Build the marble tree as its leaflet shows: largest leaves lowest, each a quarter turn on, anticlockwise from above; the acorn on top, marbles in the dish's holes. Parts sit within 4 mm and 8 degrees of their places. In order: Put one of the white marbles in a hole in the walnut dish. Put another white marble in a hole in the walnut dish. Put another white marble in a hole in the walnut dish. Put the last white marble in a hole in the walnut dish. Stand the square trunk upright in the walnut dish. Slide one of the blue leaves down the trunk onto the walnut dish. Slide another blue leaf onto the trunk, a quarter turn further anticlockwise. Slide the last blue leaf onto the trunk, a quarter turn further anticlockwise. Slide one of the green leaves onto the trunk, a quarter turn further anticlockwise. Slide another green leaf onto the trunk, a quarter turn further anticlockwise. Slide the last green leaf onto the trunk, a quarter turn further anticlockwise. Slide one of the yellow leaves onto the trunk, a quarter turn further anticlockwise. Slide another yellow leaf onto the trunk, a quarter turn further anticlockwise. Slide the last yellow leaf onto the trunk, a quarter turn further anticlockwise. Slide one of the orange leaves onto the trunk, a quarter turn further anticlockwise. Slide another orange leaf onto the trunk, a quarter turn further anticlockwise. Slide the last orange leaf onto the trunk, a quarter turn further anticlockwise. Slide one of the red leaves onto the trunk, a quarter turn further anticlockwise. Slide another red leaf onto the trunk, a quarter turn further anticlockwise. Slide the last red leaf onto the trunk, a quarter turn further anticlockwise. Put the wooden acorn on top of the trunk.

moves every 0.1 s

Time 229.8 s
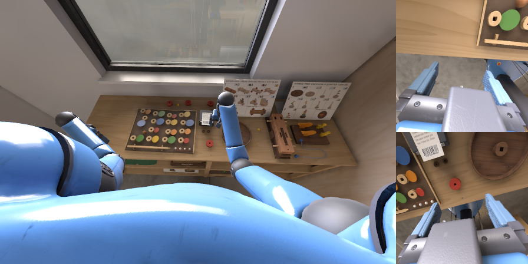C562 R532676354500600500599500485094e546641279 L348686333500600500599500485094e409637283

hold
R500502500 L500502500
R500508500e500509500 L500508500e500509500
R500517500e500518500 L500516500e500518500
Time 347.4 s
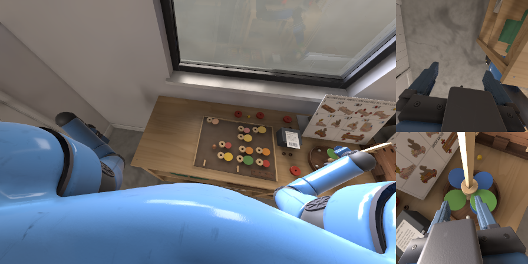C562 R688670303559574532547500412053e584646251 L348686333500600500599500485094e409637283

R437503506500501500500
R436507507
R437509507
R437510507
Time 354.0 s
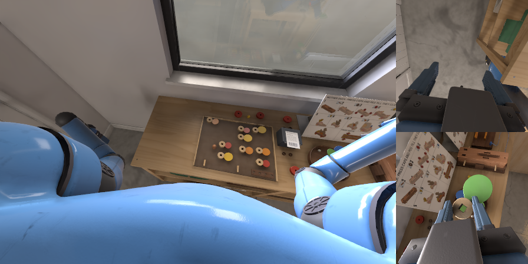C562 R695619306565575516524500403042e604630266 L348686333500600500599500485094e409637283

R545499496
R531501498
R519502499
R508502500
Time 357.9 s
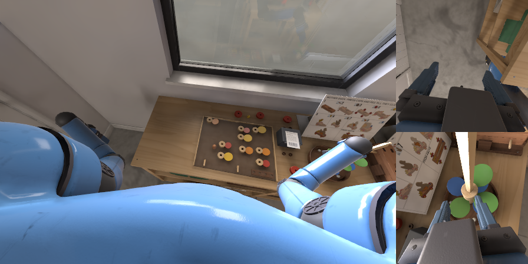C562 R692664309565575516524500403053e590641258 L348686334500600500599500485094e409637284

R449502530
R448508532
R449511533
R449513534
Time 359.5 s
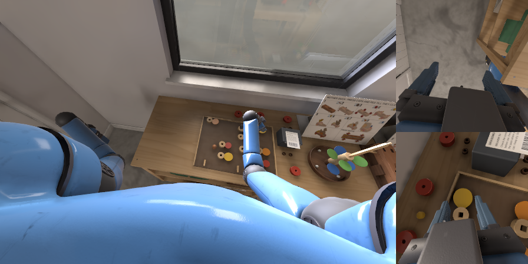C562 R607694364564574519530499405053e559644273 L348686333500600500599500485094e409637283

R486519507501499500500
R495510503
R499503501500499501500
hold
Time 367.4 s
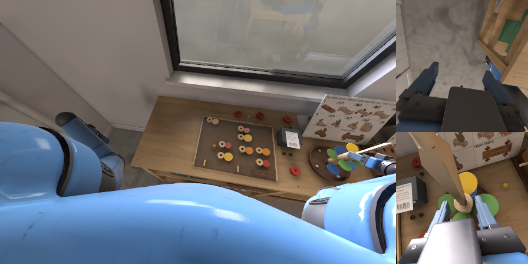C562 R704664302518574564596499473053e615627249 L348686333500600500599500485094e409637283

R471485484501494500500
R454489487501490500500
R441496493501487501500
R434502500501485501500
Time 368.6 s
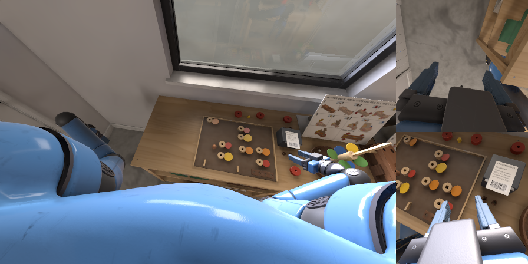C562 R624670306473573563592500539053e570650242 L348686333500600500599500485094e409637283

R433514512501481501500
R433514511501481501500
R433513511500480500500
R434514511500480500500
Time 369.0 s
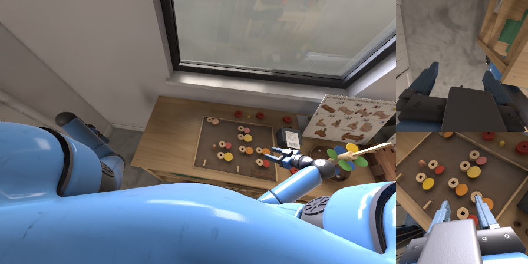C562 R594676311457573553577500564053e556652238 L348686333500600500599500485094e409637283

R434515510500480501500
R434515509500480501500
R435515509500479500500
R435517509500479500500
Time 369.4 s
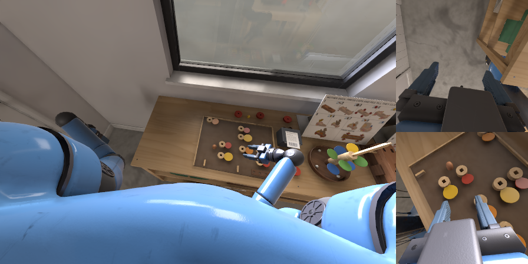C562 R566682315443573537554500584053e551652232 L348686333500600500599500485094e409637283

R436519507500479500500
R438521506500479500500
R445524505500481500500
R455525504500485500500
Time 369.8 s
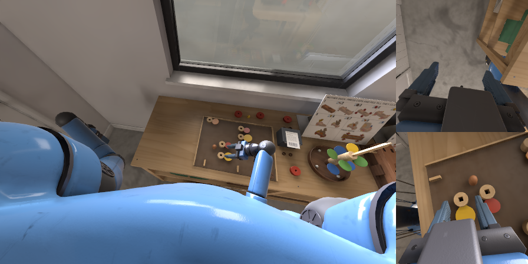C562 R541692318435574518528501596053e552652231 L348686333500600500599500485094e409637283

R471522502500490500500
R485516500500494500500
R494508500
hold
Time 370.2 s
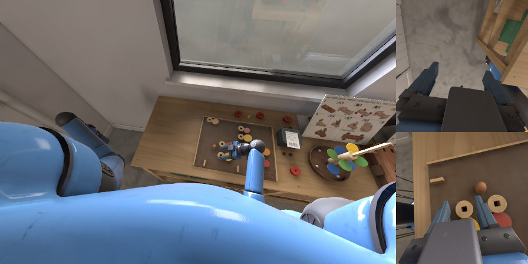C562 R535698318434574513520501598053e553652233 L348686333500600500599500485094e409637283

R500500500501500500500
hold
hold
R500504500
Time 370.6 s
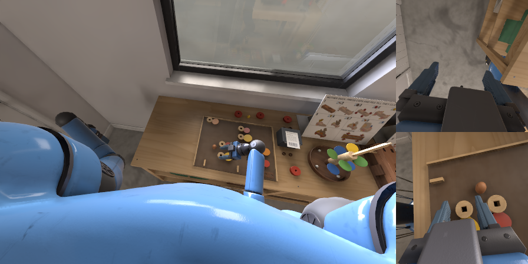C562 R535698318434574514520500598053e553652233 L348686333500600500599500485094e409637283

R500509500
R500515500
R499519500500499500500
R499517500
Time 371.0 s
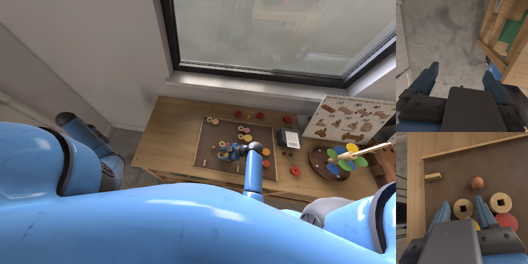C562 R534705318434574513519500598053e553652233 L348686333500600500599500485094e409637283

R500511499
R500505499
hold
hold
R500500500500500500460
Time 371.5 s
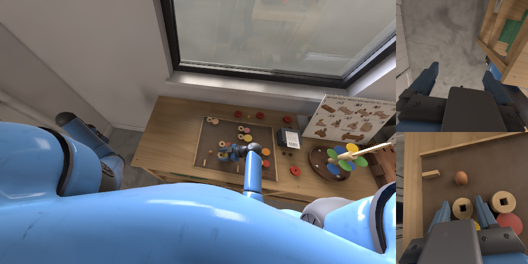C562 R534707318434574513519500598053e553652234 L348686333500600500599500485094e409637283

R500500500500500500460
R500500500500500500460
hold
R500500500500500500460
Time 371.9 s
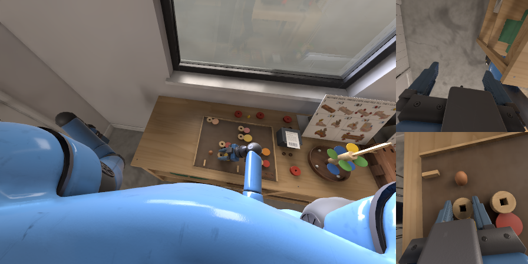C562 R534707318434574513519500598042e553652234 L348686333500600500599500485094e409637283

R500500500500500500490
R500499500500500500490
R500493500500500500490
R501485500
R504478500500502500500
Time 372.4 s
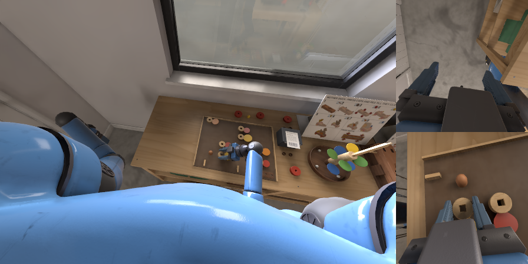C562 R535703318434574513520500598042e553652233 L348686333500600500599500485094e409637283

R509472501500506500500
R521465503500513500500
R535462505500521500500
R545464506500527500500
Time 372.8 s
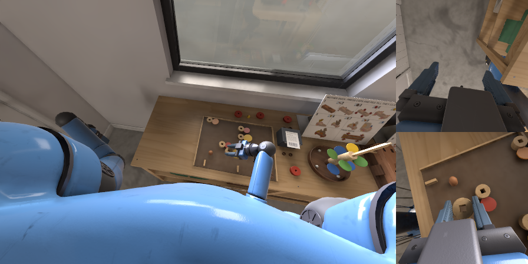C562 R546688320440574529543500590042e552652229 L348686333500600500599500485094e409637283

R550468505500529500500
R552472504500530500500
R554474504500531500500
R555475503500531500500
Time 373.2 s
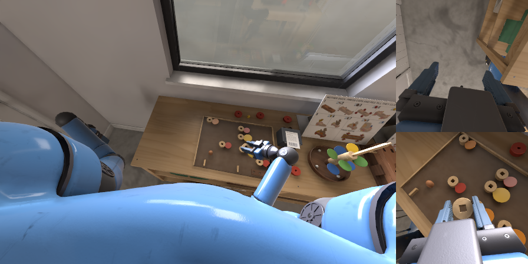C562 R569675321459574553579500562042e548651228 L348686333500600500599500485094e409637283

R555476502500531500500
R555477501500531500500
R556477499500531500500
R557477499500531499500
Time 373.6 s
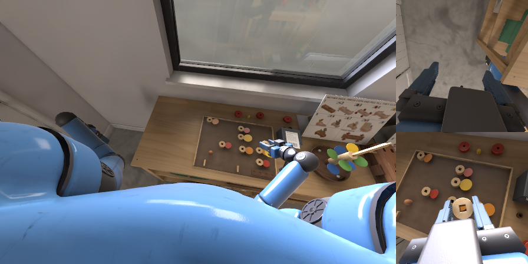C562 R594665321486574566598500520042e548651230 L348686333500600500599500485094e409637283

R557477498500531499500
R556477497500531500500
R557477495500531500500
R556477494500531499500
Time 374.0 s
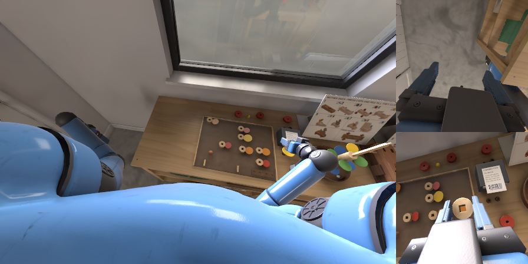C562 R618655319517574565597500474042e554652236 L348686333500600500599500485094e409637283

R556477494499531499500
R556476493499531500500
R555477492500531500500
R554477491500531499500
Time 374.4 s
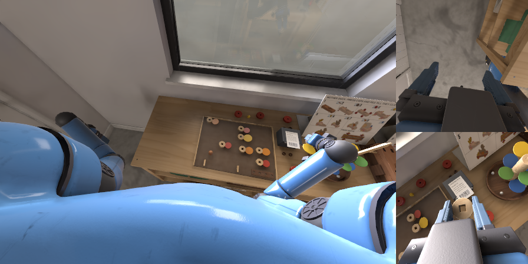C562 R642644315544574550575500433042e565651245 L348686333500600500599500485094e409637283

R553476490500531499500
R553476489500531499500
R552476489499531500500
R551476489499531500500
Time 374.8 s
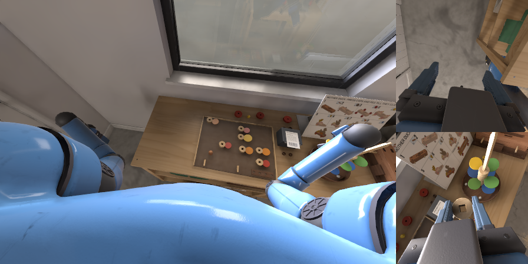C562 R665634310562575525537500407042e580645257 L348686333500600500599500485094e409637283

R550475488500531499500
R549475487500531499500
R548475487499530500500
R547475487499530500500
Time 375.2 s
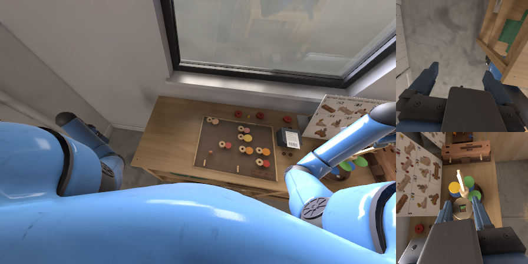C562 R686624304566575494491500400042e597634269 L348686333500600500599500485094e409637283

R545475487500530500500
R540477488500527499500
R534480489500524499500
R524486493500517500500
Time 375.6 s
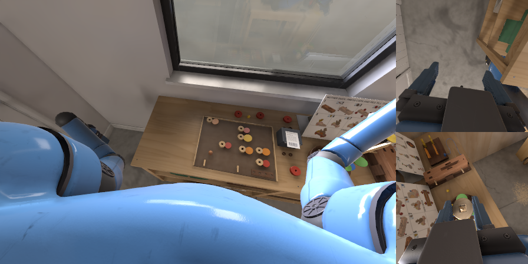C562 R702615299559574469453500411042e612617278 L348686333500600500599500485094e409637283

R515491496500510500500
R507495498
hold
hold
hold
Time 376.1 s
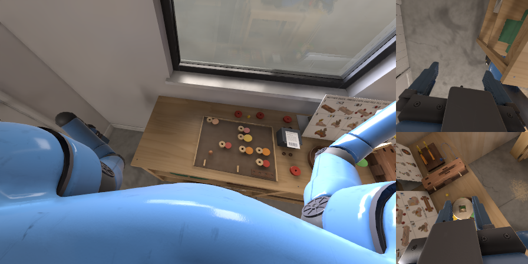C562 R705613299558574466449500414042e616612280 L348686333500600500599500485094e409637283

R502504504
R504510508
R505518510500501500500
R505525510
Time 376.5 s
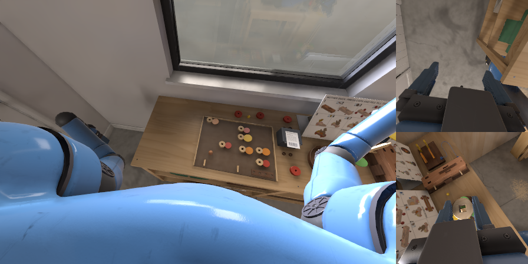C562 R706618301557574465448500415042e615611280 L348686333500600500599500485094e409637283

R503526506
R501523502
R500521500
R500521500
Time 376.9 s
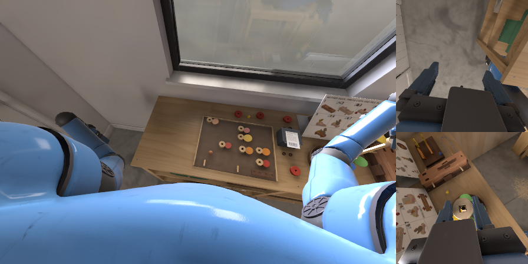C562 R707628303557574465448500415042e613614280 L348686333500600500599500485094e409637283

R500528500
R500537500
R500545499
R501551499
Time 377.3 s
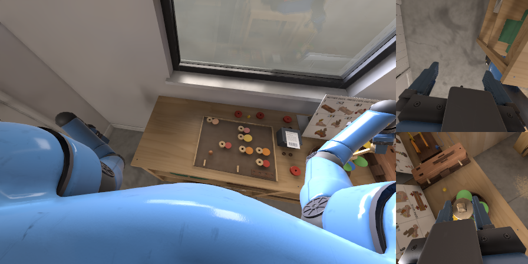C562 R707644303557574465448500415042e611619278 L348686333500600500599500485094e409637283

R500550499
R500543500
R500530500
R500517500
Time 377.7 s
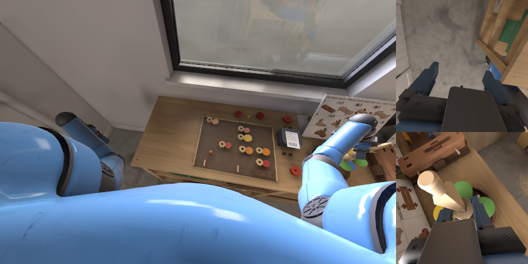C562 R707663303557574465448500415042e609621276 L348686333500600500599500485094e409637283

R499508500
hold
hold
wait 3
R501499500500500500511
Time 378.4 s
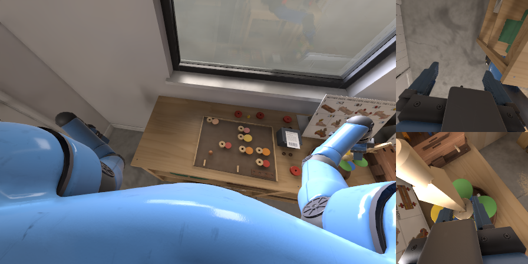C562 R707665303557574465448500415042e609621276 L348686333500600500599500485094e409637283

hold
R500500499
hold
hold
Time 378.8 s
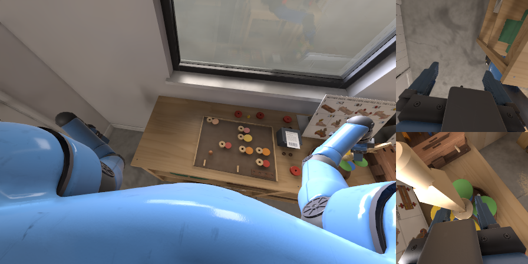C562 R707665303557574465448500415053e609621276 L348686333500600500599500485094e409637283

hold
R498496501
R495491503
R490487506500499500500
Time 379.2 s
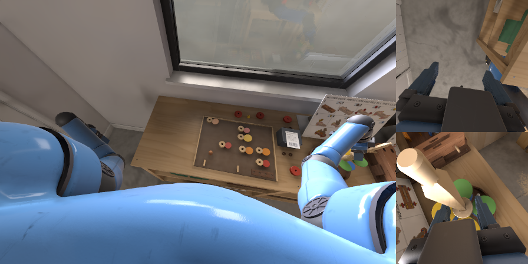C562 R706663303557574465448500415053e608622276 L348686333500600500599500485094e409637283

R486483509500497500500
R478484514500491500500
R466488520500483501500
R458494523500477501500
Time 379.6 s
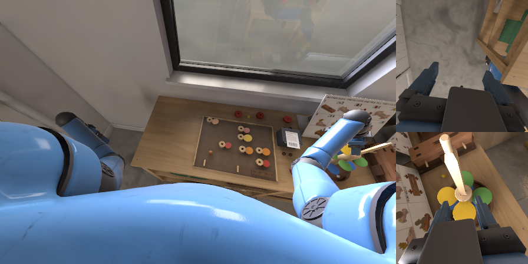C562 R696657310561575474461500408053e600629275 L348686333500600500599500485094e409637283

R455500524500473501500
R453505523500471501500
R453508523500470500500
R453511523500469500500
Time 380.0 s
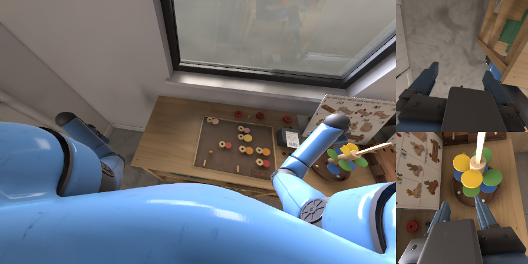C562 R676658320566575502503500400053e584641266 L348686333500600500599500485094e409637283

R453512521500469501500
R452512520500470501500
R452513520500470500500
R451514520500470500500
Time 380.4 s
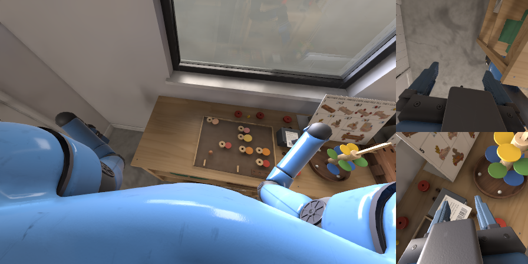C562 R655663329558576531547500412053e571648256 L348686333500600500599500485094e409637283

R450514519500470500500
R450514519500470500500
R450515518500469501500
R449515517501469501500
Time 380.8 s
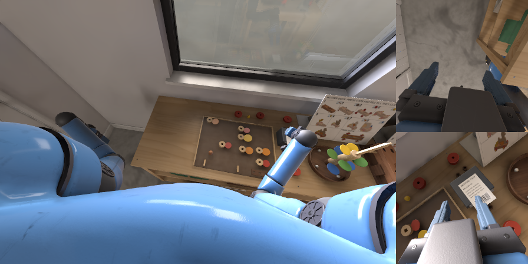C562 R633669338538576553581499442053e563651247 L348686333500600500599500485094e409637283

R449515516501470501500
R448516516501470500500
R448517515500470500500
R448519514500469501500
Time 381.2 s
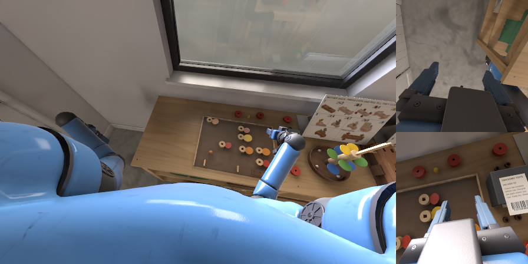C562 R610676345512576565599499484053e559651243 L348686333500600500599500485094e409637283

R448520513501469501500
R448522512501470501500
R448524512500470501500
R452526511500472501500
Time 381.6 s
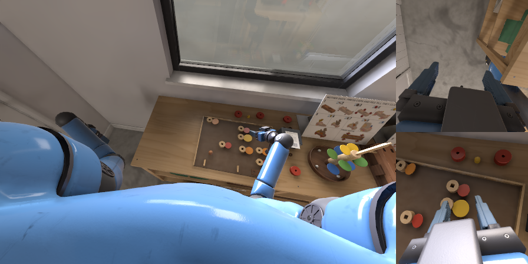C562 R587686350481575563596499529053e559651244 L348686333500600500599500485094e409637283

R459530508501475501500
R470528505501481501500
R484521503500489501500
R493513501
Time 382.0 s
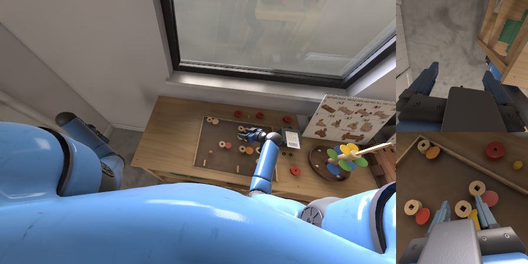C562 R574697353463574556584500555053e560651248 L348686333500600500599500485094e409637283

R498505500500499500500
hold
hold
R501508500
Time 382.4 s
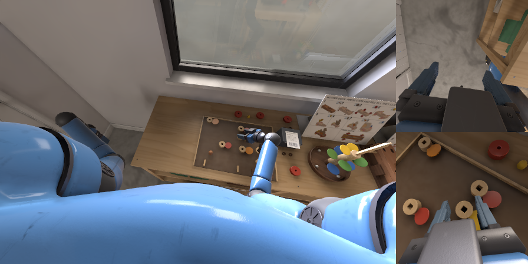C562 R573698353463574556583500556053e560651248 L348686333500600500599500485094e409637283

R500515500
R500517500
R500516500
R500510499
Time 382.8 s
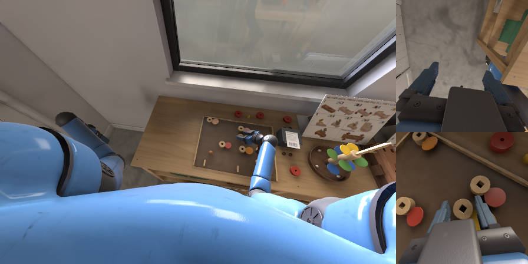C562 R573705353463574555583500556053e560651249 L348686333500600500599500485094e409637283

hold
hold
hold
R500500500500499500460
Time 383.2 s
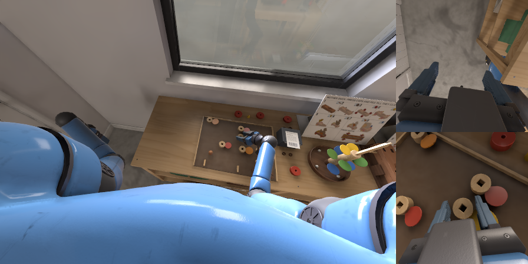C562 R573706353463574555583500556053e560651249 L348686333500600500599500485094e409637283

R500500500500499500460
R500499500500500500460
R500499500500500500460
R500500500500500500490
R500500500500500500490
